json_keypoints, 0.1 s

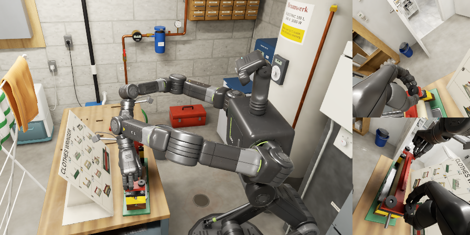R 542 -148 154, 0 0 -100, 20 98 0, 20, tips 15 29 124, 24 63 125, 6 64 125, -10 40 62, -21 40 55. L 534 122 153, 0 0 -100, 23 -97 0, 19, tips 16 -30 124, 25 -63 125, 6 -64 125, -10 -40 61, -21 -40 55. Base. Camera 443 808 881, -10 -84 -54, -99 10 3
{"right": {"points": [542.4, -147.7, 273.7, 538.0, -167.3, 153.7, 545.9, -128.3, 153.7], "thumb": [15.0, 28.9, 123.9], "index": [24.2, 63.4, 125.4], "middle": [6.4, 64.1, 124.6], "ring": [-9.9, 40.3, 61.5], "little": [-20.8, 40.2, 54.8]}, "left": {"points": [534.2, 121.5, 273.4, 538.7, 103.0, 153.3, 529.8, 140.5, 153.4], "thumb": [16.0, -29.9, 124.4], "index": [24.8, -63.1, 125.5], "middle": [6.5, -63.6, 125.2], "ring": [-10.1, -39.9, 60.7], "little": [-21.2, -39.7, 54.9]}, "base": [0.0, 0.0, 0.000]}

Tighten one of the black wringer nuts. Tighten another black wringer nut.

{"right": {"points": [541.3, -147.2, 274.0, 533.9, -157.6, 154.1, 548.3, -137.5, 154.0], "thumb": [16.6, 40.5, 120.9], "index": [22.9, 56.8, 123.5], "middle": [6.3, 59.5, 123.4], "ring": [-10.0, 40.3, 59.2], "little": [-20.9, 39.9, 53.5]}, "left": {"points": [533.8, 122.6, 274.1, 532.0, 111.0, 154.1, 536.5, 134.2, 154.2], "thumb": [17.1, -48.0, 118.7], "index": [22.8, -54.2, 122.7], "middle": [6.2, -54.8, 121.5], "ring": [-10.2, -40.5, 57.9], "little": [-21.0, -39.6, 53.9]}, "base": [0.1, 0.0, 0.000]}
